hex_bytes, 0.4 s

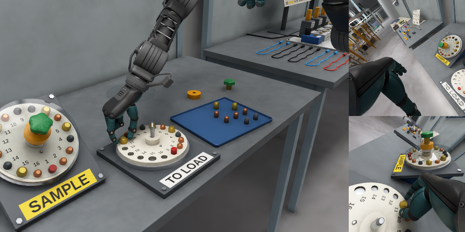R -135 450 729, 0 100 0, -81 0 -58, 16, tips 16 25 124, 16 67 126, 7 45 63, -10 43 57. L 156 71 589, 0 100 0, 68 0 73, 96, tips 15 12 123, 21 -106 124, 4 -106 125, -13 -107 122. Base. Camera 507, 1 47 88, 100 -1 0

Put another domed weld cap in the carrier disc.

800800760800800800D4C7F381B7FE8008008008007F185B8017EF84B800800800800800800000800800800800800800800800800800800800800800800
